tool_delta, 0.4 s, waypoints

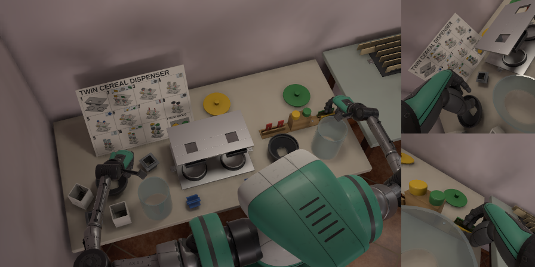R 495 1645 1049, -21 97 10, -27 -15 95, 13, tips 15 33 124, 24 61 126, 6 61 125, -10 41 66, -21 39 60. L -285 1518 736, 0 100 -1, -15 -1 -99, 7, tips 15 -31 124, 16 -63 126, 7 -43 74, -10 -40 66, -22 -39 60. Base. Camera 2464, -2 86 50, 100 2 0

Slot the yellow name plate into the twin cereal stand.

R498499509501500499499t500500500i500500500m500501500r500500500l500500500 L501499500500500500501t500500500i499500499m500500500r500500500l500500500 B501500500
